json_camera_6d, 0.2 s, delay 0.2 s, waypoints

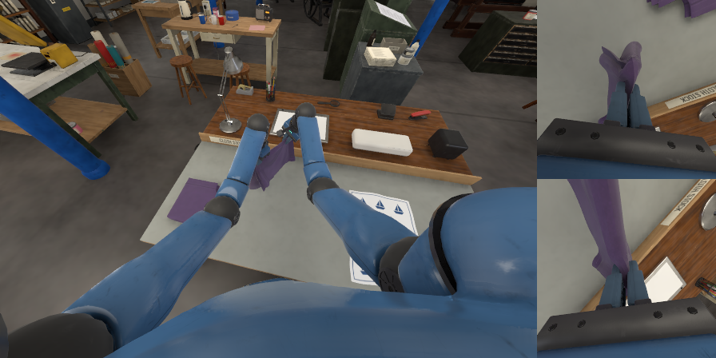R 90 -196 896, -24 26 94, -66 -75 4, 10. L -49 -83 816, -6 47 88, -71 -64 29, 7. Base. Head -11 55. Camera 1755, 0 -57 -82
{"right": {"position": [0.090, -0.196, 0.896], "rotation": [-0.715, 0.607, -0.347, -0.658, -0.752, 0.042], "gripper": 0.010}, "left": {"position": [-0.049, -0.083, 0.816], "rotation": [-0.702, 0.609, -0.370, -0.710, -0.641, 0.292], "gripper": 0.007}, "base": [0.000, 0.000, 0.000], "head": [-0.197, 0.962]}

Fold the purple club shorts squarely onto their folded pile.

{"right": {"position": [0.062, -0.185, 0.887], "rotation": [-0.806, 0.512, -0.299, -0.558, -0.824, 0.094], "gripper": 0.006}, "left": {"position": [-0.096, -0.089, 0.819], "rotation": [-0.797, 0.515, -0.316, -0.599, -0.742, 0.300], "gripper": 0.005}, "base": [-0.001, 0.000, -0.001], "head": [-0.197, 0.962]}
